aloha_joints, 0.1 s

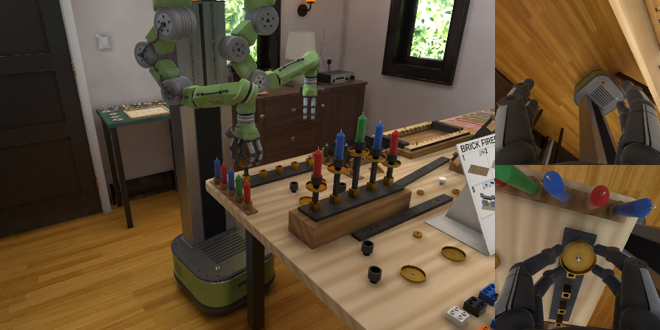R joints -20 -51 78 73 136 125 -30, 349 -97 96, 0 0 -100, -99 -12 0, 44, tips 20 -28 146, 18 32 146, -18 31 146, -18 -28 146. L joints 80 -52 75 84 52 -138 107, 128 464 127, 0 0 -100, 70 -71 0, 126, tips 18 74 147, 18 -74 147, -18 -74 147, -18 74 147. Torso joints 739. Base. Camera 1305 -827 599, -73 56 -40, 61 79 -2
[1.393, -0.900, 1.313, 1.466, 0.911, -2.402, 1.864, 1.00, 0.018, 0.074, 0.147, 0.018, -0.074, 0.147, -0.018, -0.074, 0.147, -0.018, 0.074, 0.147, -0.356, -0.887, 1.369, 1.274, 2.375, 2.186, -0.529, 0.35, 0.020, -0.028, 0.146, 0.018, 0.032, 0.146, -0.018, 0.031, 0.146, -0.018, -0.028, 0.146, 0.739, 0.000, 0.000, 0.000]

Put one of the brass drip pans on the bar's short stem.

[1.393, -0.900, 1.314, 1.466, 0.911, -2.402, 1.865, 1.00, 0.018, 0.074, 0.147, 0.018, -0.074, 0.147, -0.018, -0.074, 0.147, -0.018, 0.074, 0.147, -0.356, -0.886, 1.366, 1.273, 2.377, 2.183, -0.528, 0.36, 0.020, -0.029, 0.146, 0.018, 0.033, 0.146, -0.018, 0.032, 0.146, -0.018, -0.029, 0.146, 0.739, 0.000, 0.000, 0.000]
